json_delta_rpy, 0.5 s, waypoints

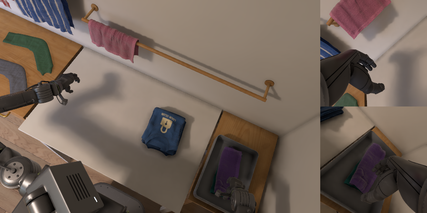R 385 -469 932, -19 0 -98, 98 -1 -19, 59, tips 13 4 105, 18 75 105, 3 75 105, -11 75 102, -23 76 91. L 496 370 963, 26 0 -96, -96 0 -26, 43, tips 13 -12 105, 18 -67 105, 3 -68 105, -11 -68 102, -23 -69 92. Base. Camera 118 -185 1999, 41 12 -90, 44 -90 8

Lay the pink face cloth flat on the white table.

{"right": {"position": {"x": 20.1, "y": 16.4, "z": 59.1}, "rotation": {"roll": -0.1, "pitch": -5.7, "yaw": 0.0}, "grip": 0.75, "thumb": {"thumb_x": 0.1, "thumb_y": -0.3, "thumb_z": 0.0}, "index": {"index_x": 0.0, "index_y": 1.0, "index_z": 0.0}, "middle": {"middle_x": 0.0, "middle_y": 0.6, "middle_z": 0.0}, "ring": {"ring_x": 0.0, "ring_y": 1.2, "ring_z": 0.0}, "little": {"little_x": 0.0, "little_y": 2.0, "little_z": -1.0}}, "left": {"position": {"x": 0.1, "y": 0.1, "z": -0.1}, "rotation": {"roll": -0.1, "pitch": 0.0, "yaw": 0.0}, "grip": 0.54, "thumb": {"thumb_x": 0.1, "thumb_y": -0.6, "thumb_z": 0.0}, "index": {"index_x": -0.1, "index_y": 0.6, "index_z": 0.0}, "middle": {"middle_x": 0.1, "middle_y": 0.7, "middle_z": 0.0}, "ring": {"ring_x": 0.0, "ring_y": -0.2, "ring_z": 0.0}, "little": {"little_x": 0.1, "little_y": 0.8, "little_z": 0.0}}, "base": {"forward": -0.1, "left": 0.0, "turn_left": 0.0}}
